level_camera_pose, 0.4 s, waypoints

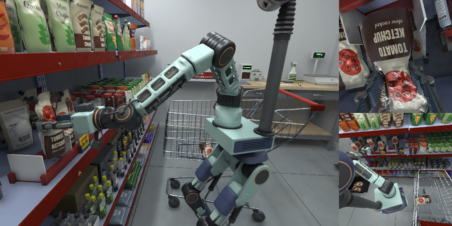R -387 235 588, -96 16 23, -23 0 -97, 56. Base. Camera 1317, 1 32 95, 100 -2 0
R403559397404516523477500403056 B500500500

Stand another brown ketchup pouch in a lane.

R392564397406511533467500406054
